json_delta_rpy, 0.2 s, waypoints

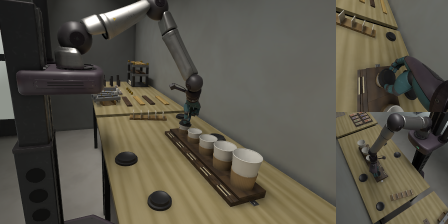R 566 18 92, -11 -2 -99, 62 78 -8, 45, tips 16 17 125, 23 78 126, 6 76 126, -10 41 62, -21 40 56. Base. Camera 68 -852 448, 39 87 -30, 92 -39 7

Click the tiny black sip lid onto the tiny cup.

{"arm": {"position": {"x": -7.1, "y": -1.4, "z": -6.0}, "rotation": {"roll": 0.8, "pitch": -5.7, "yaw": 0.0}, "grip": 0.43, "thumb": {"thumb_x": -0.1, "thumb_y": 2.7, "thumb_z": -0.1}, "index": {"index_x": -0.4, "index_y": -1.9, "index_z": -0.3}, "middle": {"middle_x": 0.0, "middle_y": -1.5, "middle_z": -0.2}, "ring": {"ring_x": 0.0, "ring_y": 0.0, "ring_z": 1.9}, "little": {"little_x": -0.1, "little_y": -0.2, "little_z": 2.3}}, "base": {"forward": -0.3, "left": -0.5, "turn_left": 0.0}}
